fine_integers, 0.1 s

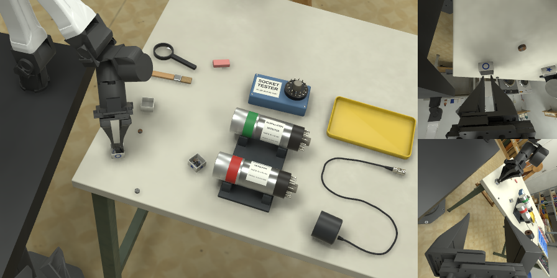R 253 -170 134, 9 84 -53, 71 32 63, 75. L 291 175 35, 25 -64 -73, 93 36 0, 14. Camera 551 -598 1175, -5 59 -81, 98 18 7
25282,-17014,13438,-10256,-23009,-13235,7500,29074,17468,3508,13970,20321,-5478,1371

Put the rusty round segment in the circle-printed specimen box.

25286,-17025,13430,-10268,-23004,-13233,7500,29819,18987,4542,13235,20990,-5060,1371
